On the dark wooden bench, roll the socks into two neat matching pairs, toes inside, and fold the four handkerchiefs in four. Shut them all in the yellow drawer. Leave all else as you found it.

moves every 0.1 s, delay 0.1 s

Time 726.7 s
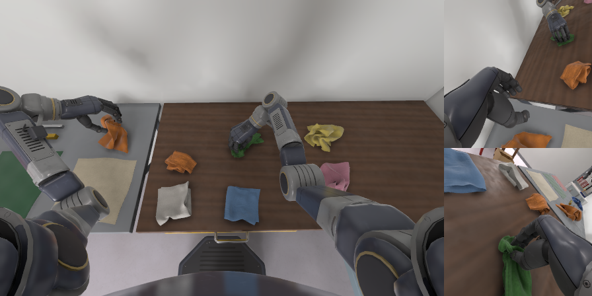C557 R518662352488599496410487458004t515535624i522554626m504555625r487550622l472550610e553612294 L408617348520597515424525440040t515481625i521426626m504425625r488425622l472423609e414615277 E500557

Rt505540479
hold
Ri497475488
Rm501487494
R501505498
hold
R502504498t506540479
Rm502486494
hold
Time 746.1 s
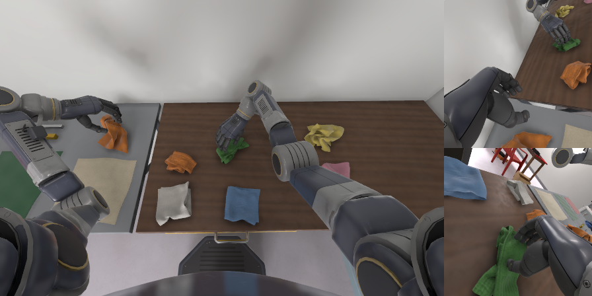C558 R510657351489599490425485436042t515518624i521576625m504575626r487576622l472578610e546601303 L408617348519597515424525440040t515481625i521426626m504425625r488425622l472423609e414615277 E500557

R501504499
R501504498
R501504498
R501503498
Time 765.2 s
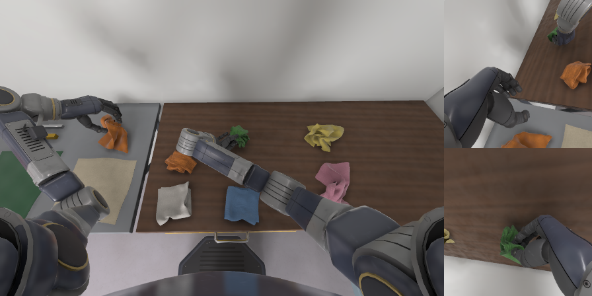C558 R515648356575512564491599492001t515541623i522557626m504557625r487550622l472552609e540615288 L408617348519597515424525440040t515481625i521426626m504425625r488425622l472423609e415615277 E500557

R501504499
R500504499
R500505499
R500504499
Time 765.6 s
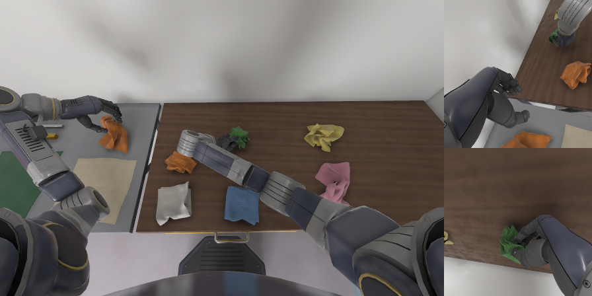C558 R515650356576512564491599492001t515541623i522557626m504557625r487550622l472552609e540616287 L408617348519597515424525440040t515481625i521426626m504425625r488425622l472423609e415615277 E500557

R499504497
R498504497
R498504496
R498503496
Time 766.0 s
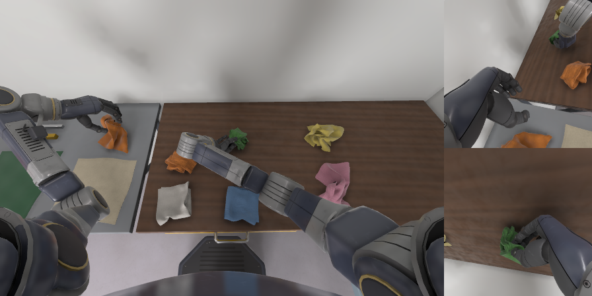C558 R514653355576512564491599492001t515541623i522557626m504557625r487550622l472552609e539616287 L408617348519597515424525440040t515481625i521426626m504425625r488425622l472423609e415615277 E500557

R498502496
R497502496500499501500
R497501496499499502500
R497501495498500503500
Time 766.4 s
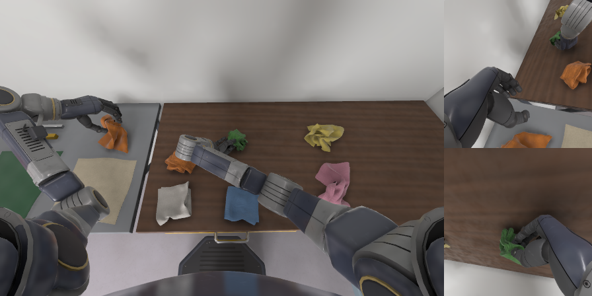C558 R512654354575513565490599491001t515541623i522557626m504557625r487550622l472552609e539616286 L408617348520597515424525440040t515481625i521426626m504425625r488425622l472423609e415615277 E500557

R497501495498500503500
R497501496498500503500
R497501496498500503500
R497500496497500503500
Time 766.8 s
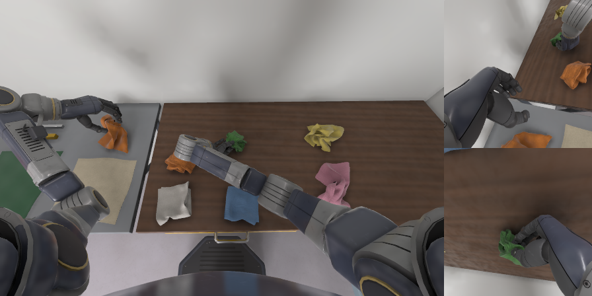C558 R511655352574518564486598488001t515541623i522557626m504557625r487550622l472552609e539616286 L408617348520597515424525440040t515481625i521426626m504425625r488425622l472423609e415615277 E500557

R497500495497500503500
R497500496498500503500
R497500495497500503500
R497500495497500503500
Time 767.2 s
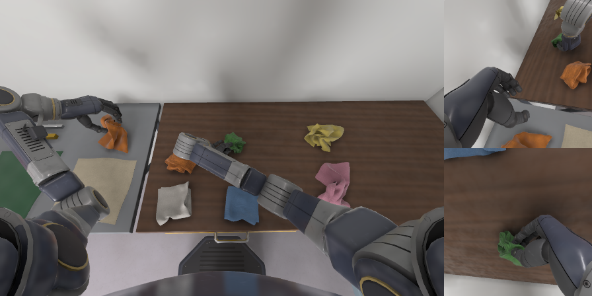C558 R509655351573524564481597484001t515541623i522557626m504557625r487550622l472552609e538616286 L408617348520597515424525440040t515481625i521426626m504425625r488425622l472423609e415615277 E500557

R497500496498500503500
R497501496498500503500
R497501495498500503500
R498501495498500502500
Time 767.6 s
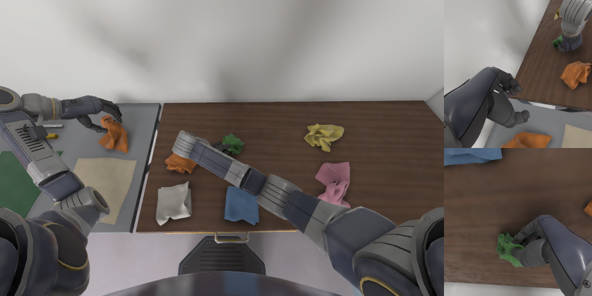C558 R507656349572530563477595480001t515541623i522557626m504557625r487550622l472552609e538617285 L408617348519597515424525440040t515481625i521426626m504425625r488425622l472423609e415615277 E500557

R498500496497500502500
R497500496497500503500
R497500496498500503500
R497501496498500503500
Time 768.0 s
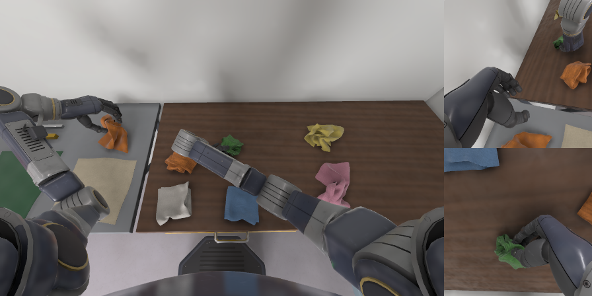C558 R505657348571536561473593477001t515541623i522557626m504557625r487550622l472552609e538617285 L408617348520597515424525440040t515481625i521426626m504425625r488425622l472423609e415615277 E500557

R497501496498500503500
R498500496498500502500
R498500496498500502500
R498500497
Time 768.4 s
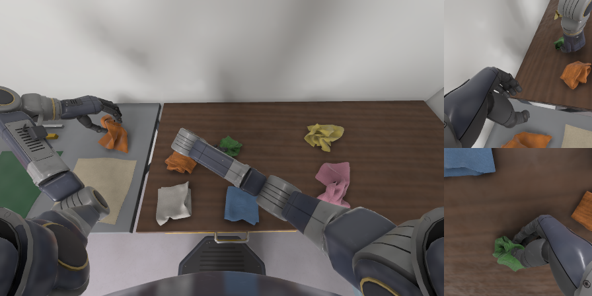C558 R504657346569540560470592474001t515541623i522557626m504558625r487550622l472552609e538617285 L408617348520597515424525440040t515481625i521426626m504425625r488425622l472423609e415615277 E500557

R498500497499500502500
R499500497
hold
hold
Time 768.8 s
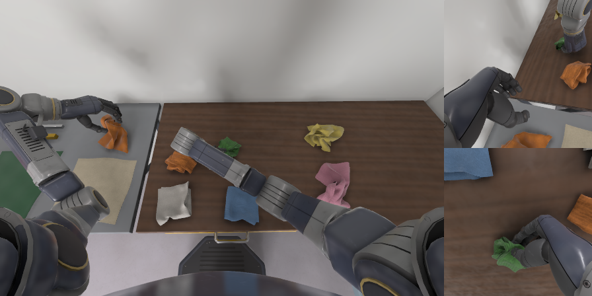C558 R503658345568542559468591472001t515541623i522557626m504558625r487550622l472552609e538617285 L408617348520597515424525440040t515481625i521426626m504425625r488425622l472423609e415615277 E500557

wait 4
Rt505533482i498477490m501491496r500501500l500501500
R501499499499500501500t503517492i499488495m501497498r500507500l499506500
R500498499t501496499i500503498m500505500r500514501l500509500
R500497499499500501500t501486501i500509499m500508500r501511500l500511500
R500497498499500501500t501484501i499510499m500508500r501508499l500508500
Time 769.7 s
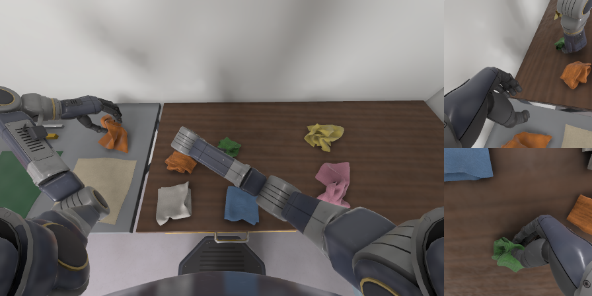C558 R502657345568544559467590471006t515539623i521559625m504561625r487560623l472560609e538617285 L408617348519597515424525440040t515481625i521426626m504425625r488425622l472423609e415615277 E500557

R501497498499500502500m500505501r500505499l501508500
R501497499499500502500t500496500i500502500
R501498499499501501500t500500501m500500501
R500498499499501501500m500499500
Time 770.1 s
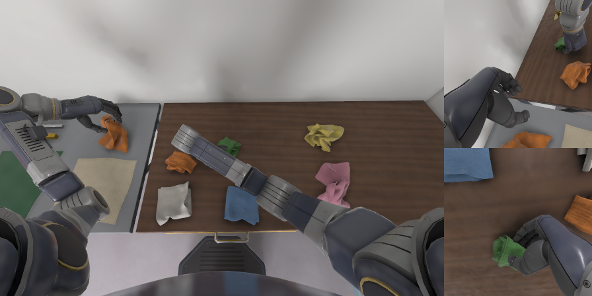C558 R502656345567546558465589470027t515526624i521567625m504567626r487567621l473569609e538617285 L408617348519597515424525440040t515481625i521426626m504425625r488425622l472423609e415615277 E500557

R500499499499500501500t500501500i500499500
R501499499
hold
hold
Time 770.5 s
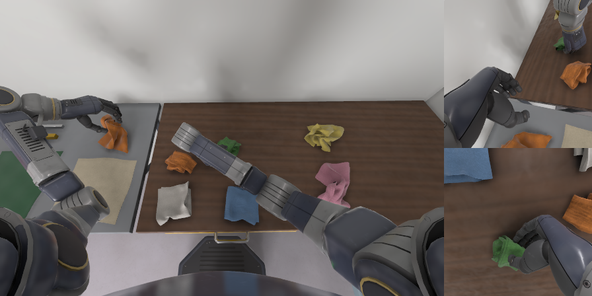C558 R502656345567547557464588469024t515527624i521566625m504567626r487567621l473569609e538617285 L408617348519597515424525440040t515481625i521426626m504425625r488425622l472423609e415615277 E500557

hold
R499499497
R498499496499500501500
R497499496498500502500
R497498496498500502500
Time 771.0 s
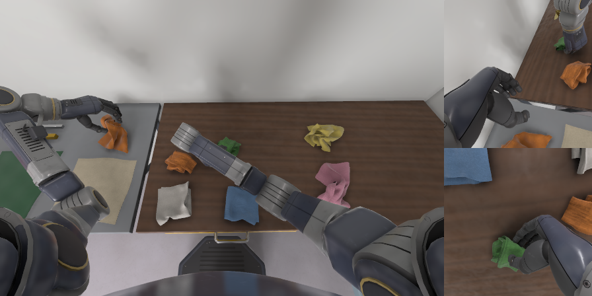C558 R501656344566549557463587468024t515527624i521566625m504567626r487567621l473569609e537616285 L408617348520597515424525440040t515481625i521426626m504425625r488425622l472423609e415615277 E500557

R497497495498500502500
R497497495498500503500
R497497496498500503500
R498496496498500503500
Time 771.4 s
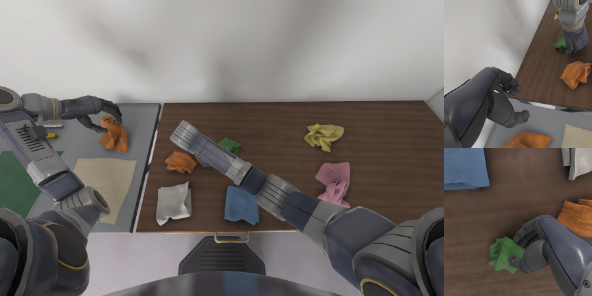C558 R499655342564553555460585465024t515527624i521566625m504567626r487567621l473569609e537616285 L408617348520597515424525440040t515481625i521426626m504425625r488425622l472423609e415615277 E500557

R498494497496500505500
R499492497494500507500
R500487498493500509500
R500484499492500510500
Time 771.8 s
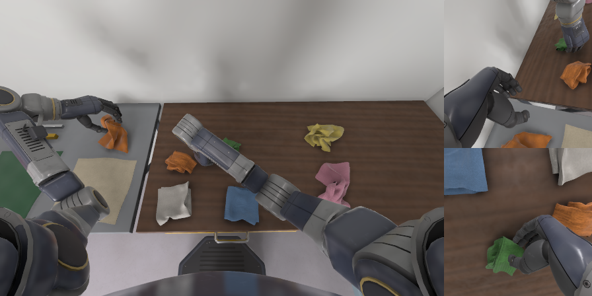C558 R498652341558564550452577458024t515527624i521566625m504567626r487567621l473569609e538616286 L408617348520597515424525440040t515481625i521426626m504425625r488425622l472423609e415615277 E500557

R501483500491501511500
R502483500491502511500
R502485500492505512500
R502486500493507512500
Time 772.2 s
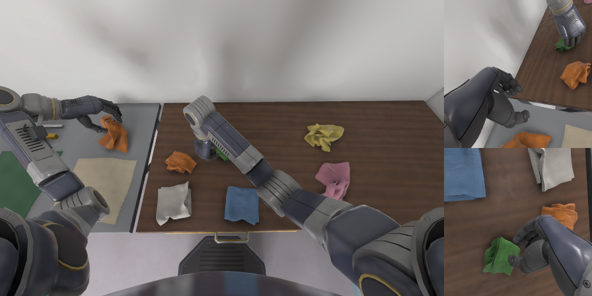C558 R498646341547579539438561451024t515527624i521566625m504567626r487567621l473569609e539615288 L408617348520597515424525440040t515481625i521426626m504425625r488425622l472423609e415615277 E500557

R503487500493507512500
R504487500493507512500
R503488500493507512500
R503489500493507512500
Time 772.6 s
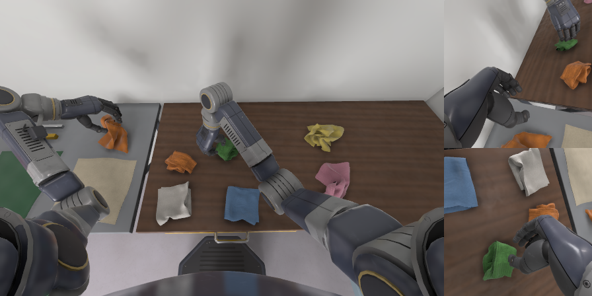C558 R498641341535590526423543453024t515527624i521566625m504567626r487567621l473569609e540615289 L408617348520597515424525440040t515481625i521426626m504425625r488425622l472423609e415615277 E500557

R504490500493506511500
R505491500494506510500
R505492500494506510500
R504493499495505509500
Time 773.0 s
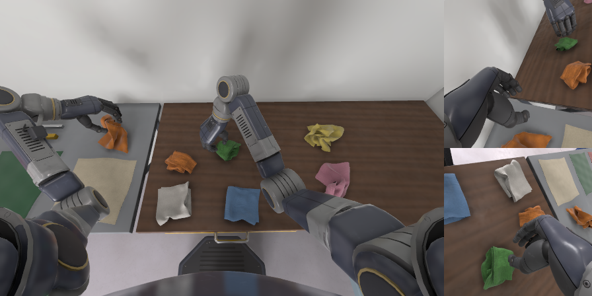C558 R499637341521597514413525457024t515527624i521566625m504567626r487567621l473569609e541615289 L408617348520597515424525440040t515481625i521426626m504425625r488425622l472423609e415615277 E500557

R504494499495505508500
R504495500495505508500
R504496500496504507500
R504497500497503506500
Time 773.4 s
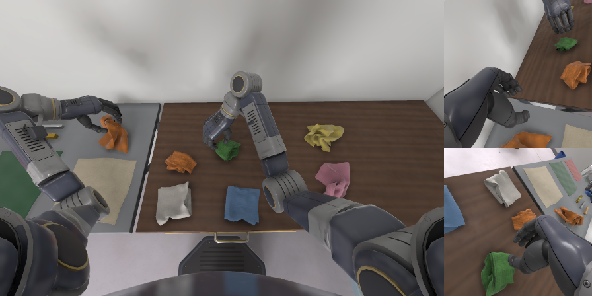C558 R500635341510599506408511462024t515527624i521566625m504567626r487567621l473569609e542615289 L408617348520597515424525440040t515481625i521426626m504425625r488425622l472423609e415615277 E500557

R504497499497503505500
R504497499497503505500
R503497499497503505500
R503498499498502504500
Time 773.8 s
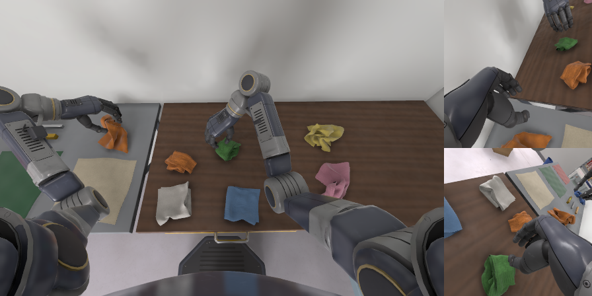C558 R501634341502600501406502466024t515527624i521566625m504567626r487567621l473569609e543616288 L408617348520597515424525440040t515481625i521426626m504425625r488425622l472423609e415615277 E500557

R503499499499501502500
hold
hold
hold
R495500498500502501500t500491500i500509500m500509499r500509500l500509500
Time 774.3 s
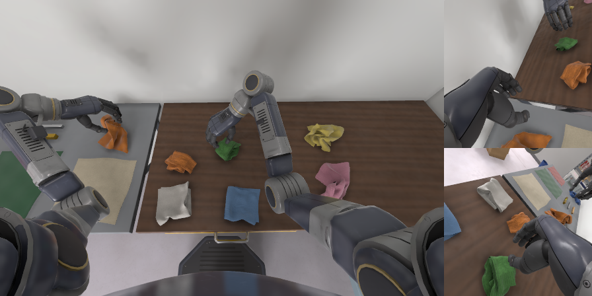C558 R501634341500600500406500467024t515527624i521566625m504567626r487567621l473569609e543616288 L408617348520597515424525440040t515481625i521426626m504425625r488425622l472423609e414615277 E500557

R490500497500505501500
R489500496500506501500m500507500
R488500496500506502500
R487501495500506502500
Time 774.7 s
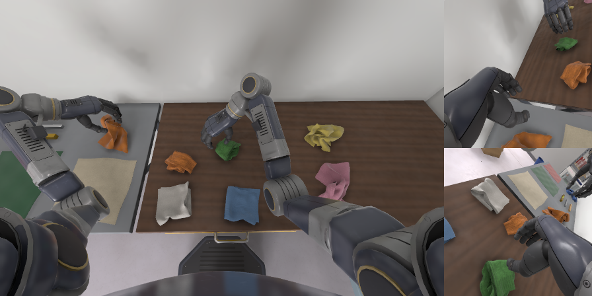C558 R497634340499600500403499474042t515518624i521575625m504575625r487576622l473578609e542617286 L408617348520597515424525440040t515481625i521426626m504425625r488425622l472423609e414615277 E500557

R487502495500506501500
R486502495501507501500
R485502495501508502500
R483503494500509503500
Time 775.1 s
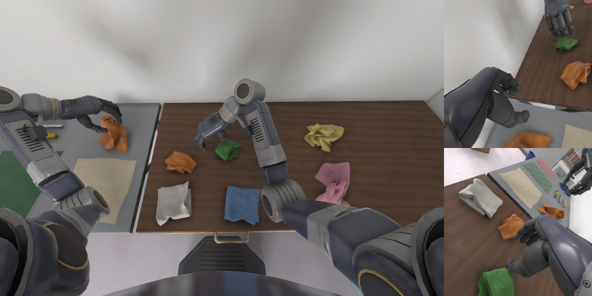C558 R490635338497600500401497484042t515518624i521575625m504575625r487576622l473578609e540619282 L408617348519597515424525440040t515481625i521426626m504425625r488425622l472423609e415615277 E500557

R482503494500510503500
R482504494500511502500
R482505494500512502500
R481506494500512503500
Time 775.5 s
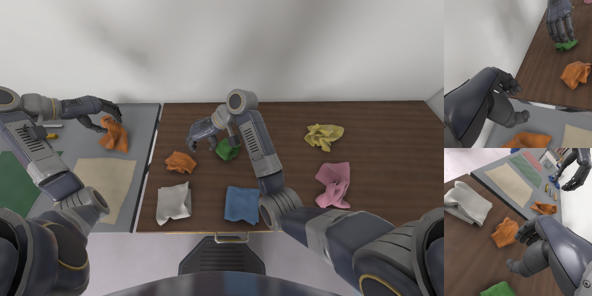C558 R482637336494600501400494500042t515518624i521575625m504576625r487576622l473578609e539622276 L408617348519597515424525440040t515481625i521426626m504425625r488425622l472423609e415615277 E500557

R481507494500513503500
R482508494500514503500
R483508494501514503500
R484509494501512504500
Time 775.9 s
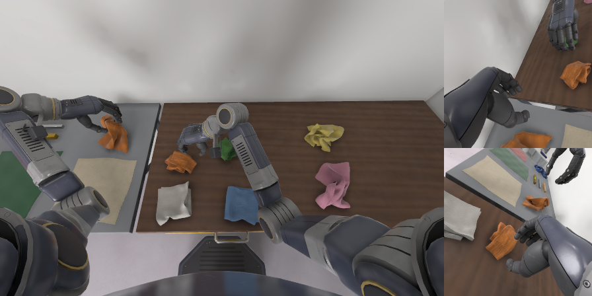C558 R473640334490599502403490520042t515518624i521575625m504576625r487576622l473578609e539625270 L408617348520597515424525440040t515481625i521426626m504425625r488425622l472423609e415615277 E500557

R485511494501511504500
R486513494501510503500
R487515494501509502500
R491515496501509503500
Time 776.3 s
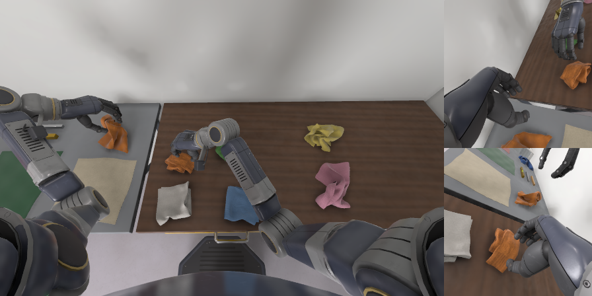C557 R466646332486599505408485536042t515518624i521575625m504576625r487576622l473578609e540627264 L408617348519597515424525440040t515481625i521426626m504425625r488425622l472423609e415615277 E500557

R495514497501508503500
R498512498501505501500
R500510498
R501510499
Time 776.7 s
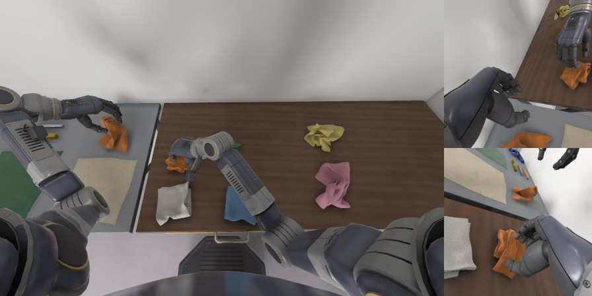C557 R463652331484598508412482544042t515518624i521575625m504576625r487576622l473578609e541629260 L408617348519597515424525440040t515481625i521426626m504425625r488425622l472423609e415615277 E500557

R501509499
R501507499
R501506499
R501506499
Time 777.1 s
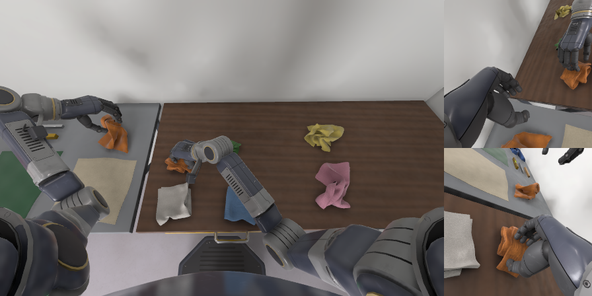C558 R463656331484598508412482544042t515518624i521575625m504576625r487576622l473578609e542629259 L408617348520597515424525440040t515481625i521426626m504425625r488425622l472423609e415615277 E500557

R501506499
R501505500
R501504500
R501503499
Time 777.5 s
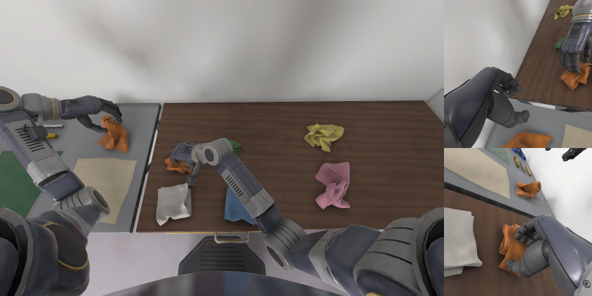C557 R463658332484598508412482544042t515518624i521575625m504576625r487576622l473578609e542629259 L408617348519597515424525440040t515481625i521426626m504425625r488425622l472423609e415615277 E500557

R501503498
R501503499
R501503499
hold
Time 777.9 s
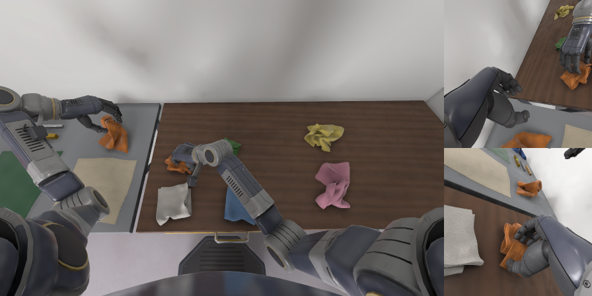C557 R463660332484598508412482544042t515518624i521575625m504576625r487576622l473578609e542629259 L408617348519597515424525440040t515481625i521426626m504425625r488425622l472423609e415615277 E500557

hold
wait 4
R500502499
R500503499m500499500
Ri500500501
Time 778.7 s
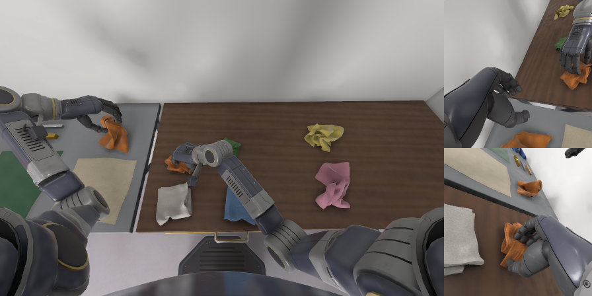C557 R463661332484598508412482544042t515518624i521575625m504576625r487576622l473578609e542629259 L408617348519597515424525440040t515481625i521426626m504425625r488425622l472423609e415615277 E500557

R501502499
R501503499
R501503499500500500500i501500500
R501503499
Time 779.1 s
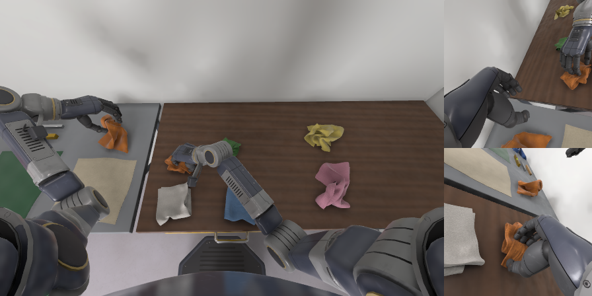C557 R463661332484598508412482544042t515518624i521575626m504575625r487576622l473578609e542629259 L408617348519597515424525440040t515481625i521426626m504425625r488425622l472423609e415615277 E500557

R501503499
R501504499
hold
R501504499
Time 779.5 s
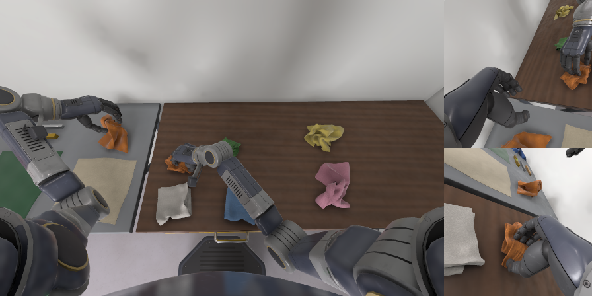C557 R463661332483598509412481544042t515518624i521575626m504575625r487576622l473578609e542629259 L408617348519597515424525440040t515481625i521426626m504425625r488425622l472423609e415615277 E500557

Ri500501499
R501504499m500500501
Rm500501501
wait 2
Rt500501501i500501501
hold
Ri499501501
R501505498t499500500
Rm500502501
hold
R501505499
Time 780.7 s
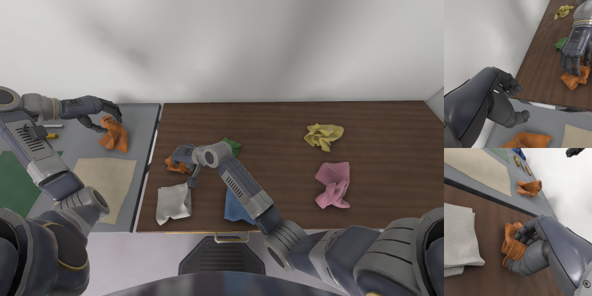C557 R463662332483598509412481544041t515519625i521575626m504575625r487576622l473578609e542629259 L408617348519597515424525440040t515481625i521426626m504425625r488425622l472423609e414615278 E500557

Ri501502500
Rt500506500i501495500m500496501r500495500l500496500
hold
R501504499t500506500i500495500m500495500r500495500l500496500
R502504498t500506500i500494500m500495500r500495500l500496500
Rt500505500i500494500m500495500r500495500l500496500
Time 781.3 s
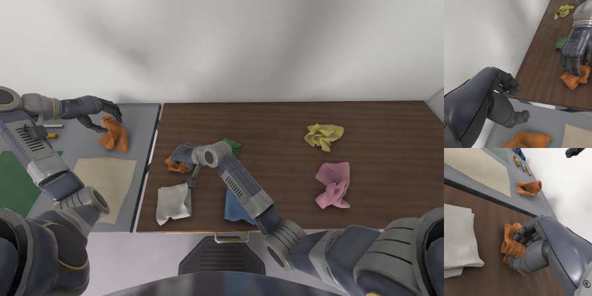C557 R462661332483598509412481544030t515526625i521570626m504571625r487570622l473573609e542629259 L408617348520597515424525440040t515481625i521426626m504425625r488425622l472423609e415615277 E500557

R503505498t500506499i500493499m500495500r500495500l500496500
Rt500505499i500493499m500495500r500495500l500495500
R502506498t500505500i500493500m500495500r500495500l500495500
Rm500495500r500495500l500495500
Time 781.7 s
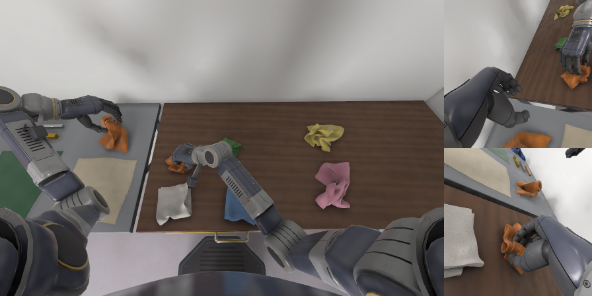C557 R462661332483598509412481544019t515532624i521565626m504566625r487564622l473567610e542629259 L408617348519597515424525440040t515481625i521426626m504425625r488425622l472423609e415615277 E500557

Rt500504500i500493499m500495500r500494500l500494500
Rt500505500i500491499m500495500r500494500l500494500
Rt500506499i500496499m500495500r500494499l500494500
Rt500507499m500495500r500493499l500494500
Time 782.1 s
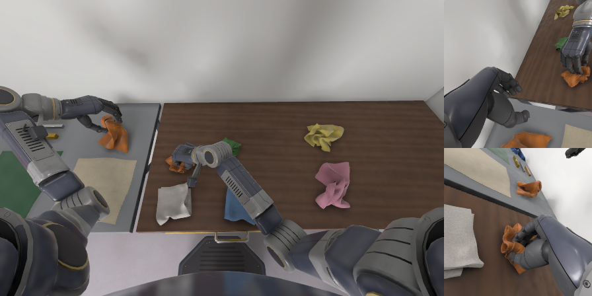C557 R462661332483598509412480544013t515534625i521561626m504562625r487558622l472559610e542629259 L408617348520597515424525440040t515481625i521426626m504425625r488425622l472423609e415615277 E500557

Rt500507499m500500501r500494499l500494500
Rt500507499m500501500r500494500l500494500
Rt501514495i499490497m500496498r501499500l500501500
R503506498t503528488i499482494m501491497
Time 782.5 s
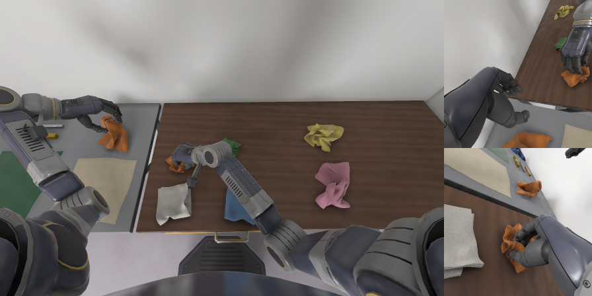C557 R462661332483598509412481544010t515537625i521562626m504562625r487554623l472553610e542629259 L408617348519597515424525440040t515481625i521426626m504425625r488425622l472423609e415615278 E500557

R503505498t505539478i498475490m501487496l500502500
Rr500499499
R503506497m500488495
Rm500487495
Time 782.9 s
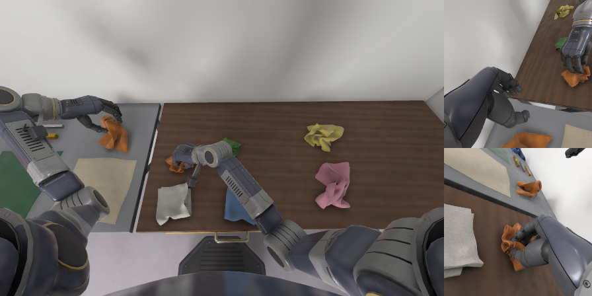C557 R463661332483598509412481544005t516540624i524560626m504561625r487555622l472555610e542629259 L408617348519597515424525440040t515481625i521426626m504425625r488425622l472423609e415615277 E500557

hold
hold
R502506498
Rt505537479
Ri496477490
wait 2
Rr500498500
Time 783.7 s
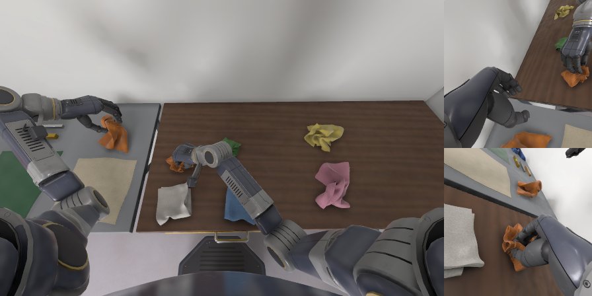C557 R462661332483598509412481544005t514540624i517560626m503560625r487555622l472555610e542629259 L408616348519597515424525440040t515481625i521426626m504425625r488425622l472423609e415615278 E500557

hold
hold
R503505499
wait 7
R503503499
R503500499498500497500
R503498500
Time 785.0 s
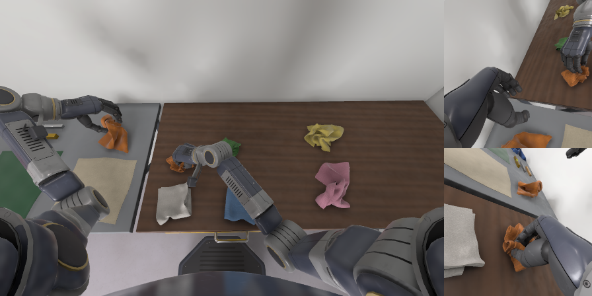C557 R463661332484598509412482544005t514540624i517560626m503560625r487554622l472555610e542629259 L408617348519597515424525440040t515481625i521426626m504425625r488425622l472423609e415615278 E500557

R503495500498500497500
R503492500498499497500
R502490500499499497500
R501489500499499496500
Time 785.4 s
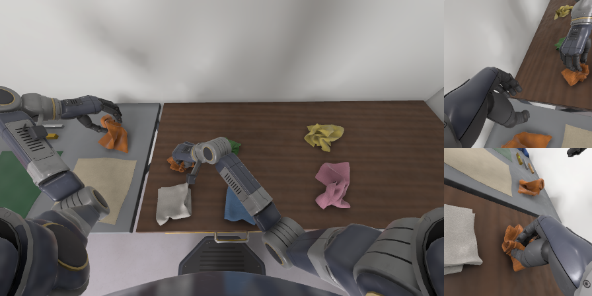C557 R464659332488599505411487543005t514540624i516560625m503560625r487554622l472555610e541628261 L408617348519597515424525440040t515481625i521426626m504425625r488425622l472423609e415615277 E500557

R501488500498499496500
R501488500497498496500
R502488501497498495500
R503489501498496493500
